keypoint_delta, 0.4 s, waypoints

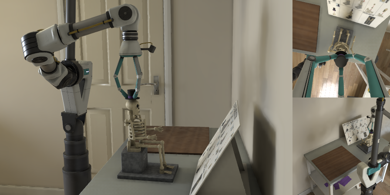R -58 179 1204, 0 100 -1, -49 0 -87, 27, tips 0 -21 199, 17 10 199, -18 10 199. Camera 485, 0 16 99, 100 3 0

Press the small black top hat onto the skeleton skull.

R500515497491500488506500514t500510497i486491495m513492495
